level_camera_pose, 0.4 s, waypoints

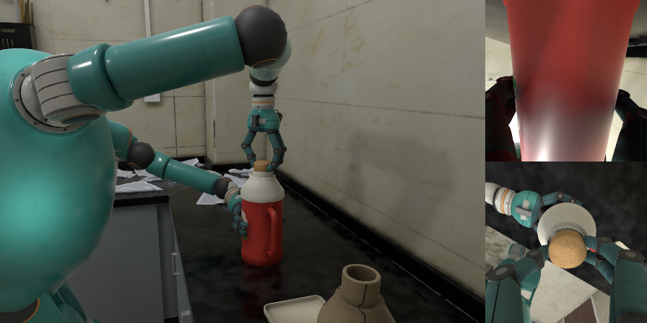R 52 204 872, 0 100 0, 82 1 -57, 39, tips 0 -28 144, 12 28 146, -12 29 146. L 54 374 867, 49 17 -85, 87 0 50, 103, tips 0 60 146, 12 -60 147, -12 -59 147. Base. Camera 471, 0 22 97, 100 0 0
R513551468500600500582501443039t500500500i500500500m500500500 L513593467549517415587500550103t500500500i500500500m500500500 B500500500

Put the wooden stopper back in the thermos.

R513551468499600500582501443024t500538481i500468487m500467487 L514594467549517415587500550088t500464499i500532500m500528500
